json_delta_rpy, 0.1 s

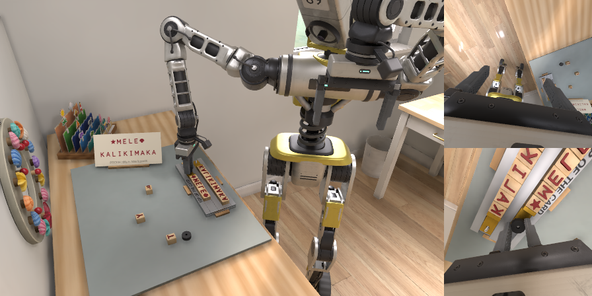R 90 -444 49, 0 0 -100, 99 -14 0, 26. L 442 -13 475, 0 0 -100, 0 -100 0, 110. Base. Camera 1026 -171 766, -83 -13 -54, -16 99 0

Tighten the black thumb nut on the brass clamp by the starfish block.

{"right": {"position": {"x": 0.5, "y": 0.0, "z": 0.0}, "rotation": {"roll": 0.1, "pitch": 0.0, "yaw": -11.6}, "grip": 0.00}}
